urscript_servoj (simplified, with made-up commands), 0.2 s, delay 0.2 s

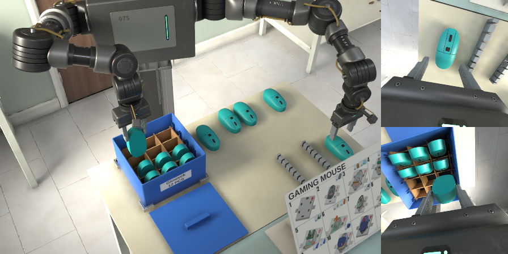R joints 113 12 -107 116 -70 15 -7, 438 -82 1051, 0 -1 -100, 35 -94 1, 54. L joints 95 69 -117 68 -69 10 -70, 449 658 907, 0 0 -100, 34 -94 0, 75. Torso joints 782. Base. Camera 1390 -48 2078, -67 11 -73, 18 98 -2
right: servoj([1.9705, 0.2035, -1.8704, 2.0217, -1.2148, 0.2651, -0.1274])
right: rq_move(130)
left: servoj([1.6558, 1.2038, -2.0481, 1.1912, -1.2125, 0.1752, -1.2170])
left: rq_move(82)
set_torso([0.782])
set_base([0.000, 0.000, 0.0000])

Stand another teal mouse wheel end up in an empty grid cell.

right: servoj([1.8592, 0.1861, -1.9409, 2.0051, -1.1710, 0.1435, -0.1405])
right: rq_move(153)
left: servoj([1.5560, 1.1834, -2.0485, 1.1697, -1.1126, 0.1830, -1.2080])
set_torso([0.784])
set_base([0.000, 0.000, 0.0001])
